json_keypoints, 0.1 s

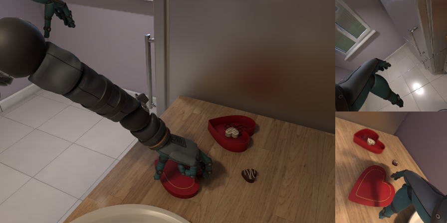R 190 -572 956, 0 0 -100, 56 -83 0, 96, tips 15 -12 123, 24 106 124, 7 107 125, -10 40 66, -22 39 60. L 426 -6 1162, 0 0 -100, -100 0 0, 96, tips 15 12 123, 21 -106 124, 4 -106 125, -13 -107 122, -28 -104 102. Camera -289 -777 1492, 74 38 -56, 45 -89 0
{"right": {"points": [189.7, -572.2, 1075.8, 157.7, -523.7, 955.8, 222.4, -619.9, 955.7], "thumb": [14.7, -12.4, 122.7], "index": [24.0, 106.2, 124.1], "middle": [6.8, 106.6, 124.9], "ring": [-9.9, 40.0, 66.1], "little": [-21.6, 39.5, 59.6]}, "left": {"points": [426.7, -6.1, 1281.8, 368.5, -5.8, 1161.9, 484.5, -5.8, 1161.7], "thumb": [15.0, 12.0, 123.1], "index": [21.1, -105.6, 124.2], "middle": [4.0, -106.2, 125.3], "ring": [-12.6, -106.9, 121.5], "little": [-28.2, -104.4, 102.2]}}

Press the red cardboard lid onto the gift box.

{"right": {"points": [190.1, -572.1, 1071.5, 158.1, -523.5, 951.5, 222.8, -619.8, 951.4], "thumb": [14.7, -12.5, 122.6], "index": [24.0, 106.1, 124.1], "middle": [6.8, 106.8, 124.9], "ring": [-9.9, 40.0, 66.2], "little": [-21.4, 39.5, 59.7]}, "left": {"points": [426.5, -5.9, 1281.8, 368.4, -5.7, 1161.8, 484.4, -5.7, 1161.7]}}
